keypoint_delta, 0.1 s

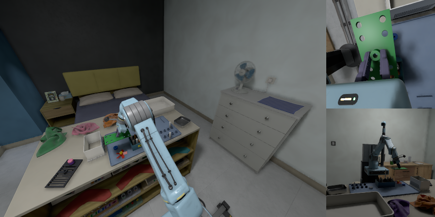R -316 529 572, -43 87 -25, -50 0 86, 21. Base. Camera 729, 0 50 86, 100 0 0

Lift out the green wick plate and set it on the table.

R463524470495500508505500491 B500500500
